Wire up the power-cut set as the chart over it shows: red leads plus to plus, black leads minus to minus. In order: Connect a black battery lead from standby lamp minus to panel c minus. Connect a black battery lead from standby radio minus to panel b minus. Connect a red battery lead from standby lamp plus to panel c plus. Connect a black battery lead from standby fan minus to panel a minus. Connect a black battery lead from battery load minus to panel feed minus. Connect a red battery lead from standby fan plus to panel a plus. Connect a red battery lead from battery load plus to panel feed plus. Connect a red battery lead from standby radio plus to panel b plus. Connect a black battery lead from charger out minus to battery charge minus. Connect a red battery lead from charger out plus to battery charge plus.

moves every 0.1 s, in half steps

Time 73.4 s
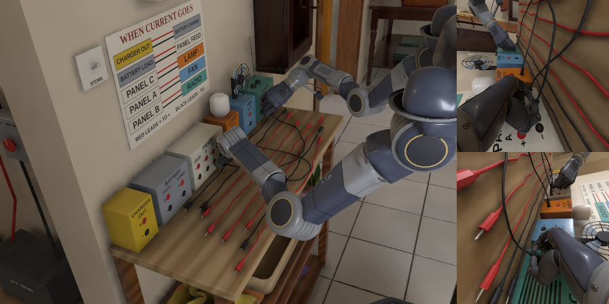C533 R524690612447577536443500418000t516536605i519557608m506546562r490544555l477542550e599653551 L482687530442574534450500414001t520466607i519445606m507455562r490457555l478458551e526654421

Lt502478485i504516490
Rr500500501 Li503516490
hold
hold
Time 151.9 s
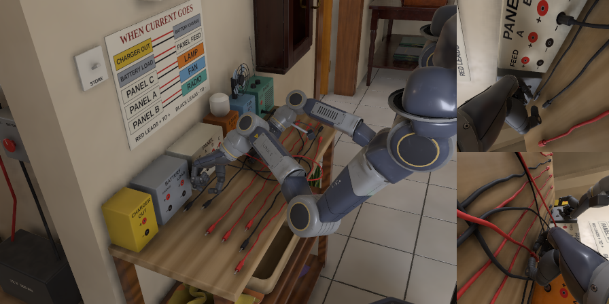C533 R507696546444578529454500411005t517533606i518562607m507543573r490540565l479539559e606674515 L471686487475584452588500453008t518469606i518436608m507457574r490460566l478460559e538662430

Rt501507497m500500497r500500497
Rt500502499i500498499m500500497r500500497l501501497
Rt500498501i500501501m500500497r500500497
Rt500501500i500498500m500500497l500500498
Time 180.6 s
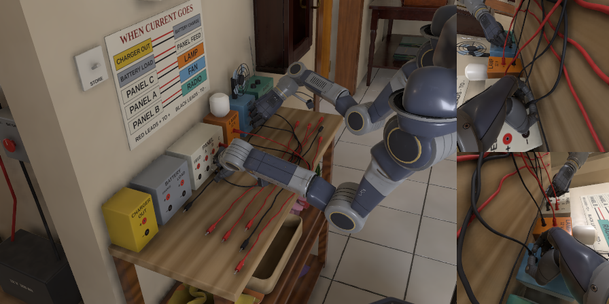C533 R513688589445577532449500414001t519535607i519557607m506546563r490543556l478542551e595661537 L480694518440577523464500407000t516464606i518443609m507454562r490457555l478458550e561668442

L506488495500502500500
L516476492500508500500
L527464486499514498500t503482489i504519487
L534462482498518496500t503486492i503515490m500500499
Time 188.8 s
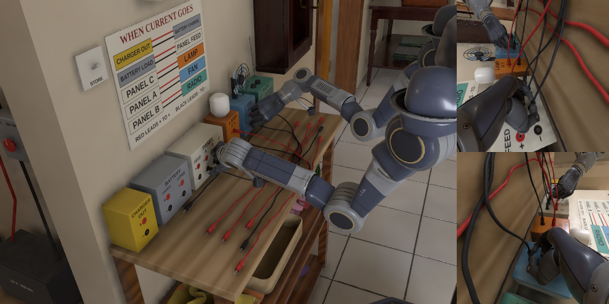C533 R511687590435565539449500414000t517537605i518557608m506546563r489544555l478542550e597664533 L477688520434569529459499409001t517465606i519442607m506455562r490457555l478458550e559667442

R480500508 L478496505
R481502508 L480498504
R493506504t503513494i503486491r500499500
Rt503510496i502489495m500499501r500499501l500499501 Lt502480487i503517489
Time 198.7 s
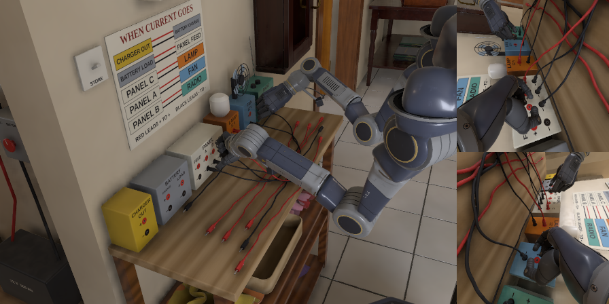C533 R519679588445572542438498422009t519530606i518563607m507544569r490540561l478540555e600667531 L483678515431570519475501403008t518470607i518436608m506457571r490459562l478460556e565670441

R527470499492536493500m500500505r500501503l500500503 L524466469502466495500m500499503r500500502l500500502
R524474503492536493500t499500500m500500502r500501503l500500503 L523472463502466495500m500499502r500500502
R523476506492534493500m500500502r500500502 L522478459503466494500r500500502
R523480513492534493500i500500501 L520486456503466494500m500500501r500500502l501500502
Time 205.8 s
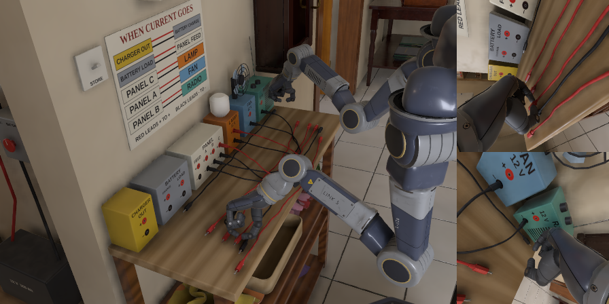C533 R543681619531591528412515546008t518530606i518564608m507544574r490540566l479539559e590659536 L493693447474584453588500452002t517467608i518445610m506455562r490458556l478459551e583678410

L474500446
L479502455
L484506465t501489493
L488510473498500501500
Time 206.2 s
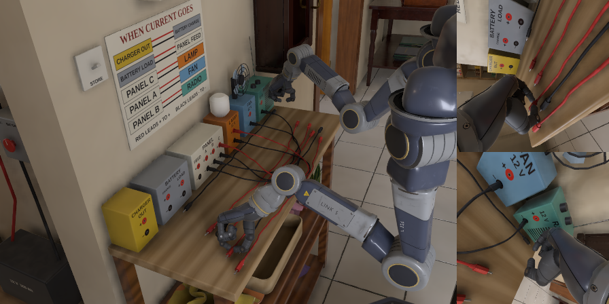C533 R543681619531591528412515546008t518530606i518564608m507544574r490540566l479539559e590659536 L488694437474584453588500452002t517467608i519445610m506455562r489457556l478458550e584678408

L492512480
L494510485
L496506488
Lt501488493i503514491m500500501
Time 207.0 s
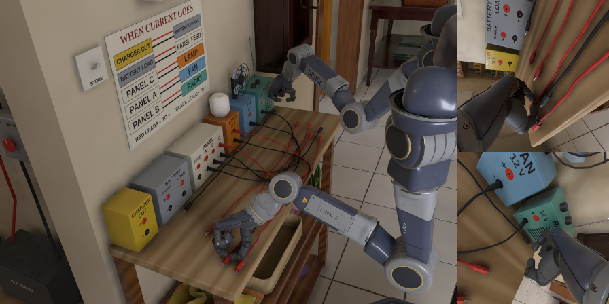C533 R543681619531591528412515546008t518530606i518564608m507544574r490540566l479539559e590659536 L487696434474584452588500452002t516467607i519445610m506455563r489457556l478458550e584678407

Lt501495498i501506497
Lt500501500i499499500
Lt501503500i500498500
Lt500504500i499496500
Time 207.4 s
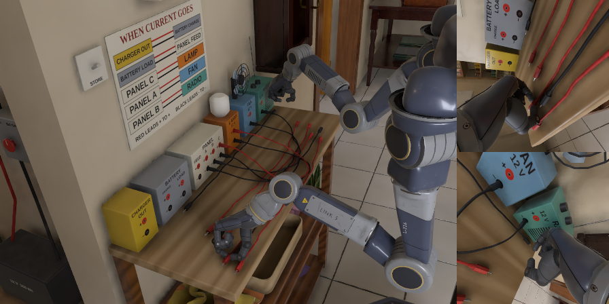C533 R543681619531591528412515546008t518530606i518564608m507544574r490540566l479539559e590659536 L487696434474584452588500452004t516469607i518444609m506455563r489457556l478458550e584678407

Lt500505500i499495500
Lt501506500i499490499m500501505r500501504l500501504
Li499491498m500500506r500501503l500501503
Li500496499m500500506r500502507l501502506
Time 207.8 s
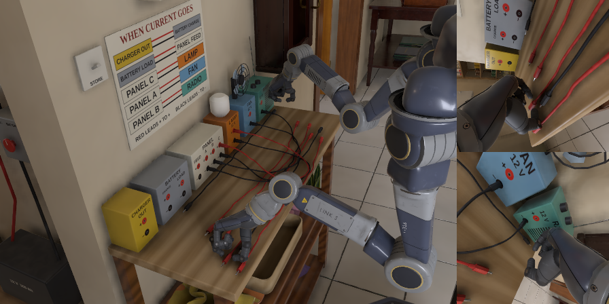C533 R543681619531591528412515546008t518530606i518564608m507544574r490540566l479539559e590659536 L487696434474584452588500452015t516475607i517434608m506456568r490458559l478459553e584678407

Lt502501499i500501499m500500506r500501504l501501502
Lm500501505l501502503
Li500502500m500501504r500500502l501501503
Lt502500500
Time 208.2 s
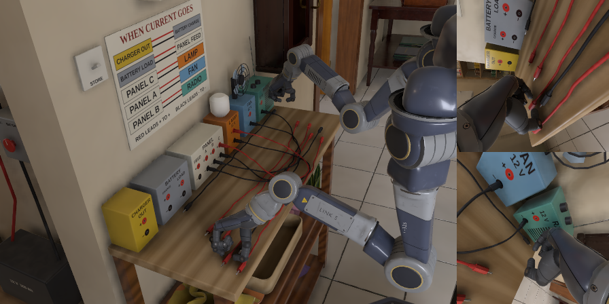C533 R543681619531591528412515546008t518530606i518564608m507544574r490540566l479539559e590659536 L487696434474584452588499452013t517475606i518436608m506457574r490459563l479461558e584678407

Lt502499500r500500502
Lr500500502l500500501
hold
Lt501499501
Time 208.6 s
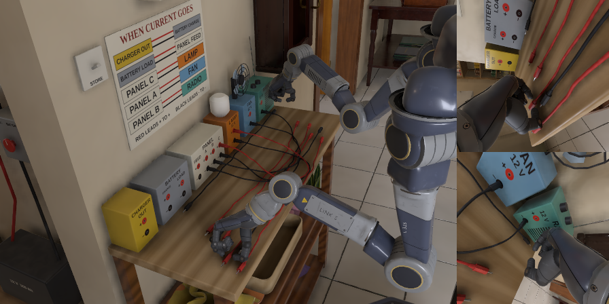C533 R543681619531591528412515546008t518530606i518564608m507544574r490540566l479539559e590659536 L487696434474584452588499452012t517474606i518436608m506457574r490459565l479462559e584678407

hold
hold
hold
L501500497
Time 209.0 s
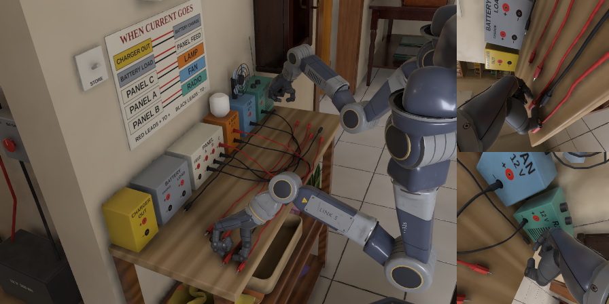C533 R543681619531591528412515546008t518530606i518564608m507544574r490540566l479539559e590659536 L487696434474584452588499452011t517473607i518436608m506457574r490459566l479462559e584678407

L501496497
L500488500
L498468505502500499500
L497446511503500496500t500499500
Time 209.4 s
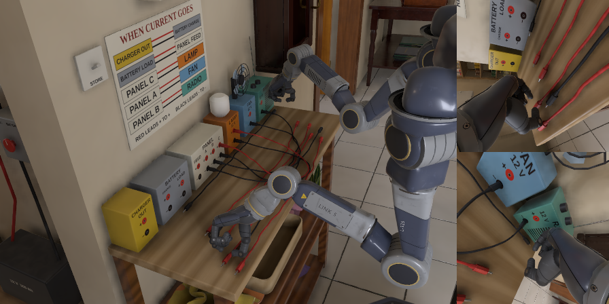C533 R543681619531591528412515546008t518530606i518564608m507544574r490540566l479539559e590659536 L486691435475584453588499452011t518473607i518436608m506457574r490459566l479462559e583678410

L493426522503498494500t499497500e471494596
L490416532503498492500e460482622
L486430550503498489500
L477452564503498489500
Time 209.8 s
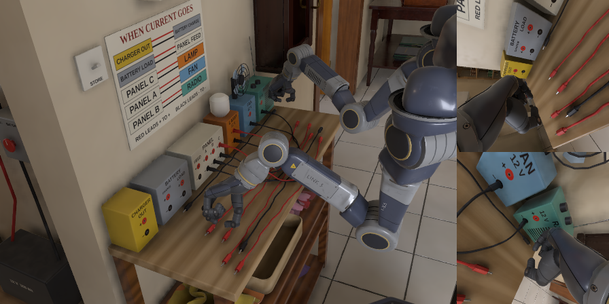C533 R543681619531591528412515546008t518530606i518564608m507544574r490540566l479539559e590659536 L483676444481587455588494453009t517470607i518436608m506457574r490459566l479462559e575674432

L473484577503498489500
L473506586504498491500
L471516592503500492500
L471518592503500492500
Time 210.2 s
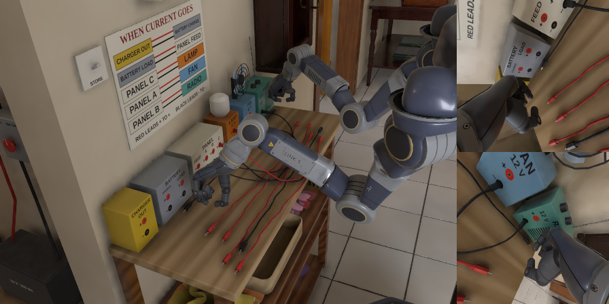C533 R543681619531591528412515546008t518530606i518564608m507544574r490540566l479539559e590659536 L477677463488589456588488454009t517470607i518436608m506457574r490459566l479462559e568667448

L470518590504498491500
L472518585505498493500
L479514568504500495500
L486510546504500495500
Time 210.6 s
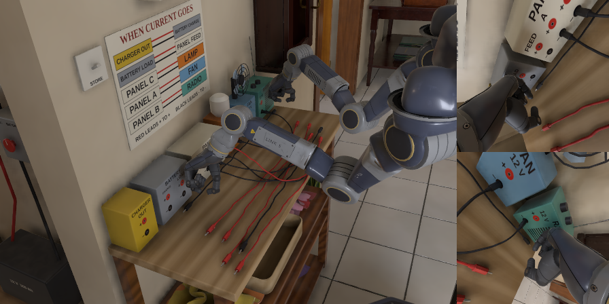C533 R543681619531591528412515546008t518530606i518564608m507544574r490540566l479539559e590659536 L472681480494591458588484454009t517470607i518436608m506457574r490459566l479462559e561659457

L493504522
hold
hold
hold
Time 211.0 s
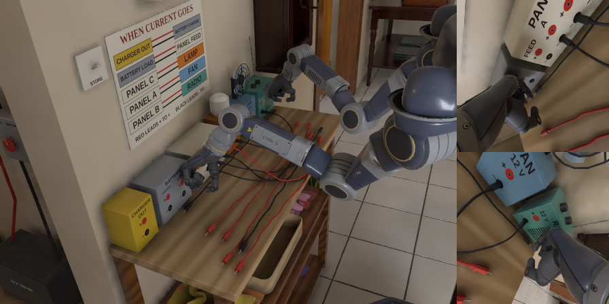C533 R543681619531591528412515546008t518530606i518564608m507544574r490540566l479539559e590659536 L471681482495591459588484454009t517470607i518436608m506457574r490459566l479462559e560657458

hold
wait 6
Rt499492500i499508499 Lt499509500i499491500
Rt498484502i498516501 Lt498516502i498483503
Rt497484510i498523514 Lt497517510i497477515
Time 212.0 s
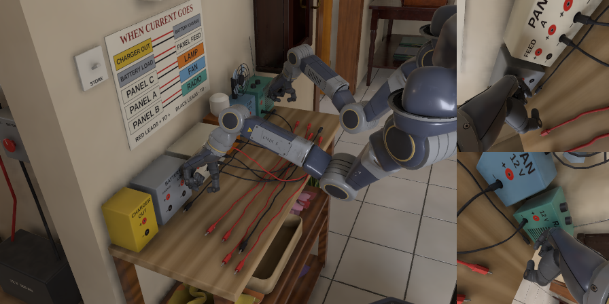C533 R543681619531591528412515546020t517523607i517571608m507544574r490540566l479539559e590659536 L471681482495591459587484454021t516478607i517428609m506457574r490459566l479462559e560657458

Rt498481516i498522517 Lt499520516i499475516
Rt499475514i500522512 Lt499527513i500480511
Rt503476506i500515503 Lt503523506i501488503
Rt501486501i501510499 Lt500513500i500492499
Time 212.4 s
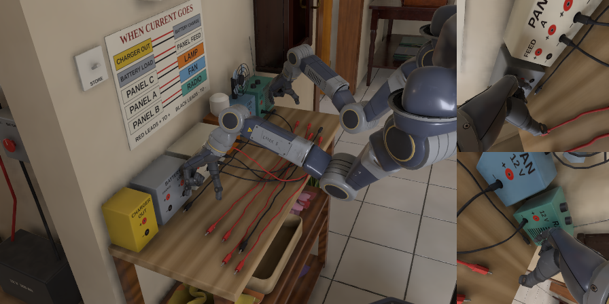C533 R543681619531591528412515546063t516494624i515601625m507544574r490540566l479539559e590659536 L471681482495591459587484454065t515508624i515399625m506457574r490459566l479462559e560657458

Rt499494499i500505499 Lt500504499
hold
Rt499499500
hold
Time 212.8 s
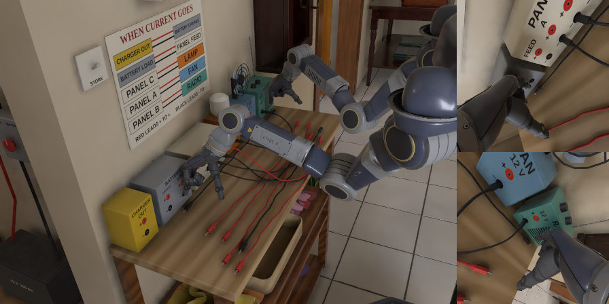C533 R543681619531591528412515546071t515488623i515604624m507544574r490540566l479539559e590659536 L471681482495591459587484454071t516512623i515395624m506457574r490459566l479462559e560657458

hold
hold
hold
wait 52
R501512497 L500514496
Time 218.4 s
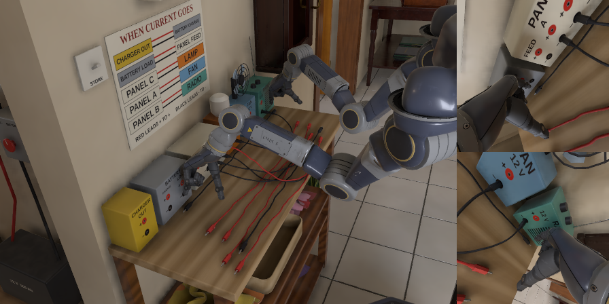C533 R543681619531591529412515546071t515488623i515604624m507544574r490540566l479539559e590659536 L471681482495591459587484454071t516512623i515395624m506457574r490459566l479462559e560657458

R499526498 L499528494
R498532496 L499534494
R501530497 L500530496e505504497
R508524494500500500500 L506524495
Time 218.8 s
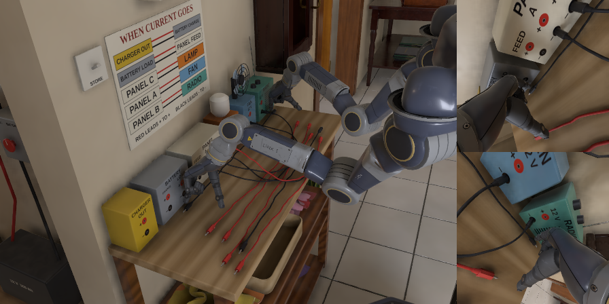C533 R542688619531591528412516546071t515488623i515604624m507544574r490540566l479539559e592660534 L471688481495591459588484454071t516512623i515395624m506457574r490459566l479462559e561659456

R515516490 L514518493
R522508486 L522510486
R527506483e507512483 L529506482
R529506482e508514485 L531506482i502504502
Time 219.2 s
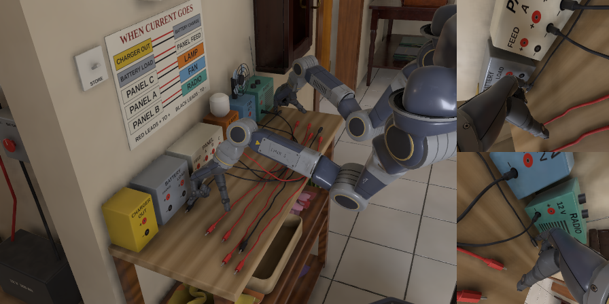C533 R547690616530591528412515546071t515488623i515605624m507544574r490540566l479539559e594663531 L475689479493591460588486454073t515512623i513391622m506457574r490459566l479462559e565662454

R527500483 L530508480i503505502
R527498483 L530508480i504504502
R526494484 L528504481i504507503
R517476489 L518488486i505507503
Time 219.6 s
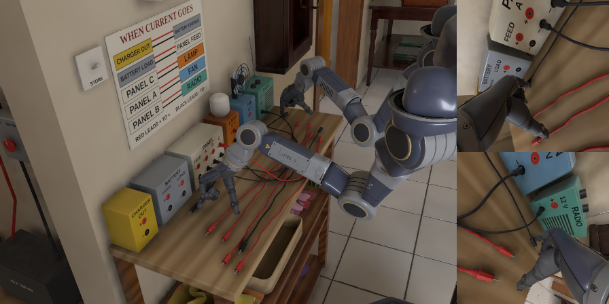C533 R553690613531591528412515545071t515488623i515604624m507544574r490540566l479539559e597667528 L481689476494591459588485454071t515512623i516396624m506457574r490459566l479462559e570666450

R505460497 L505464493i501502501
R500460500 L499460498i499498499
R499470498 L500470500i498498499
R499482498 L502484499
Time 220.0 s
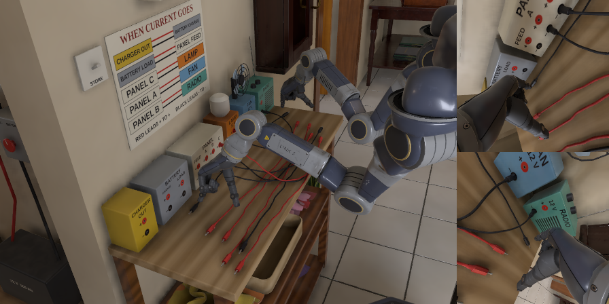C533 R553682613531591528412515546071t515488623i515604624m507544574r490540566l479539559e596665530 L481683476495591459587484454070t515512623i516398625m506457574r490459566l479462559e568664452

hold
Li500496499
hold
Li500497499
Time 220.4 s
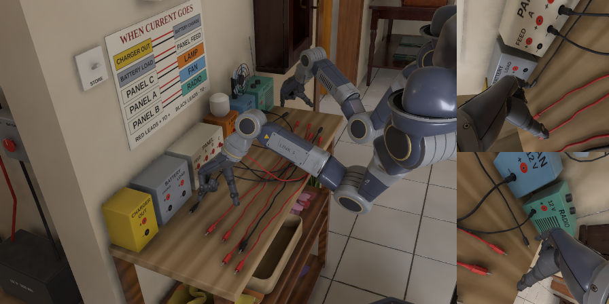C533 R553682613531591528412516546071t515488623i515604624m507544574r490540566l479539559e595665530 L481682476495591459587484454071t515512623i515395624m506457574r490459566l479462559e568664453

Rt500506501i500496501 Lt500492501i500504501
R496500500503500501500t500513501i500488501 L496500500499500503500t500485501i500511502
R490502503507500501500t500514501i500488501 L491504505497500508500t500485499i500512501
R484504504511500503500i500491499 L485506510495500512500t500488494i500513495
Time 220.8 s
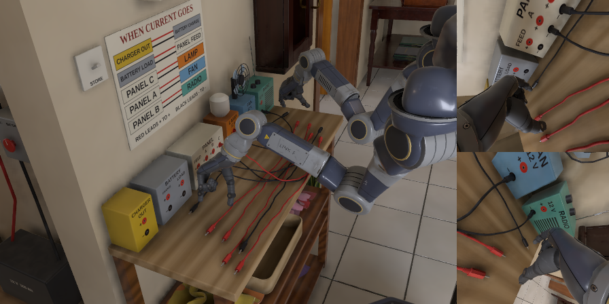C533 R551683614530590531412514546051t515502627i515591626m507544574r490540566l479539559e595665530 L479683477491590457588487454050t515497624i515407625m506457574r490459566l479462559e568664453

R480506504514500504500i500491489 L481506512496500514500t500489487i500511490
R479508507515500503500t500501497i500489484 L481506510496500514500t500489485i500513483
R479508507515500503500t500505493i501490484 L481508512494502514500t501489488i501511487
R478506505516500505500t500511485i501491491 L480508513495502516500t501487494i501510493
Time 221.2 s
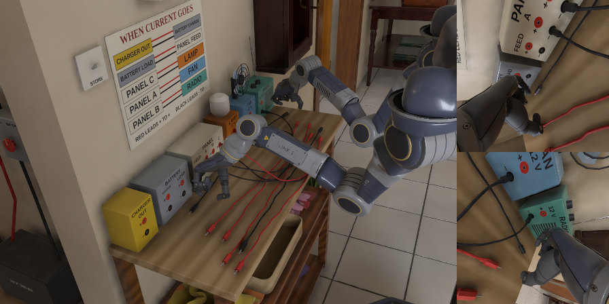C533 R546685616528587541412506547038t516507621i516578609m507544574r490540566l479539559e596666528 L475685480482587454589494454027t516482608i516424608m506457574r490459566l479462559e567664452

R478506505516500505500t500511484i501490497 L481508512497500515500t501487497i501510498
R482504505513500502500t501510488i502489499 L486506507497500511500t501491499i501509499
R488502502508498503500t501510495i501495500 L491504505497500508500t500499499i500504498m500500499r500500499l500499500
Rt501510498i500495500 Lt500506500i500503500m499500500r500500501
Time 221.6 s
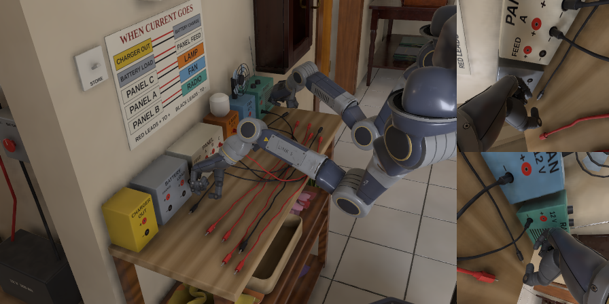C533 R542686618526584548412500547019t516521607i518567608m507544574r490540566l479539559e597668526 L471686482476584452589500455013t517473606i517433607m506457574r490459565l478461559e567665451

Rt501510500i500496501 Lt500502500i500504501
Rt501507500i500497500 Lt500499500m500500501
Rt500500499i501495498 Lt500496500
Rt500498500i500499500 Lt500496500
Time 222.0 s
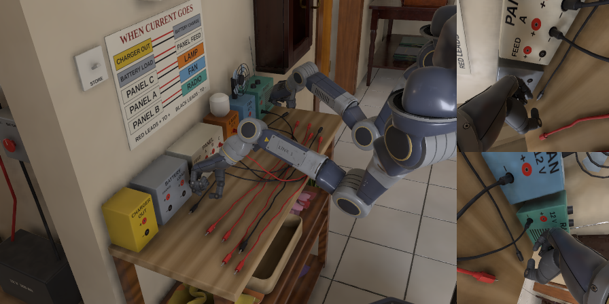C533 R542686618525584548412500547010t517528606i518562607m507544574r490540566l479539559e597668526 L471686482475584452589500454012t517473606i518436608m506457574r490459566l478461559e567665451

Rt500501500 Lt501496499i501505498m500499500r500500499
Ri500501500 Lt501490496i502511494m500500497r500500497l501500498
Rt501507497i501493496m500500499r500500499l500500499 Lt500499500i500501499m500499500r501500500l501500500
Rt500501500i500501500m500500501r500500501l500499500 Li499495502m500500501r500500501
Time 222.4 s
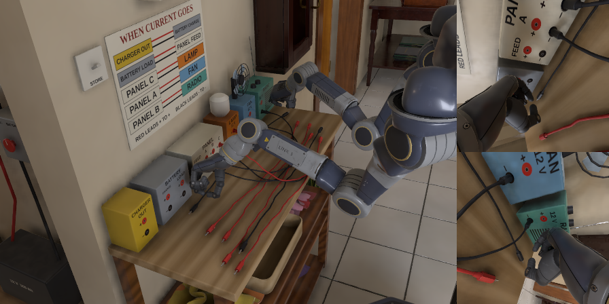C533 R542686618525584548412500547005t518532605i518560606m507544573r490540565l479539559e597668526 L471686482475584452589500454003t517467605i519442605m506456573r490460565l479461559e567665451

hold
R501498497502502499500i499504502r500500501l500500501 Lt500505501i499493501
R499498498502508499500 L500494496502500495500t499511501i498487500
R498498496500516500500 L503488492504500486500t498516506i498481508
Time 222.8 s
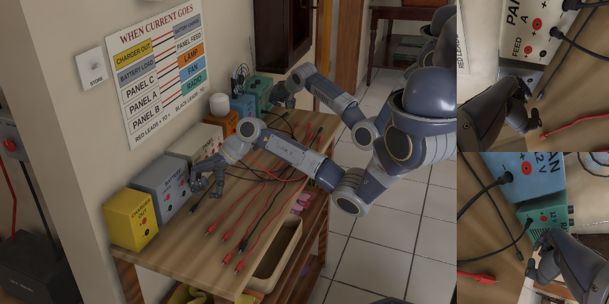C533 R542686618528584547414500550008t517530606i518563608m507544575r490540566l479539560e597668526 L472685482478585452589498454019t517477607i517429608m506456574r490460566l479461559e567664451

R497498495500524500500 L504482491509498477500t498517513i498477517
R496498493500530500500 L506478490511498474500t499523516i499475515
R496496493500526500500 L506480490509500477500t501526510i500479506
R498496496500518500500 L505486493506500486500t503520504e488480520
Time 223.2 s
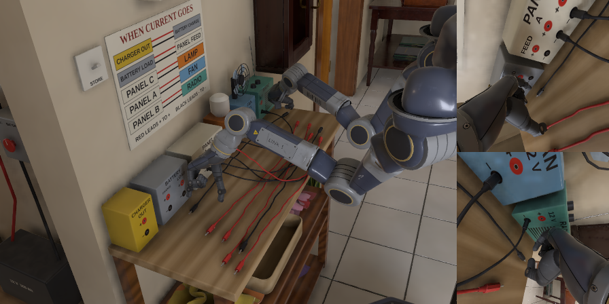C533 R542686617536584541425500566008t517530606i518563608m507544575r490540566l479539560e594666525 L473682480493590458588486454063t516505624i515398624m506456574r490460566l479461559e563660456

L503494496503500492500t500510500i500494499
R503498496502502499500 Lt498504500
hold
R501498497 L501498497
